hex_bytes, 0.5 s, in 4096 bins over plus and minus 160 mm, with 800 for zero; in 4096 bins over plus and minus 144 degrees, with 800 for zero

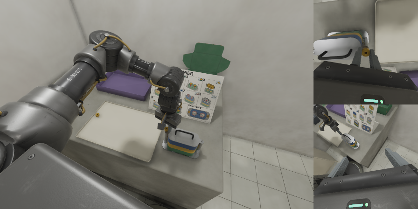R 447 284 132, -30 71 64, 90 0 43, 110. L 50 563 368, 0 100 0, -80 0 59, 22. Base. Camera 710, 0 73 69, 100 0 0

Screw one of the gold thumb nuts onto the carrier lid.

8008008008008008000008057FA84C80080080ED97800800800
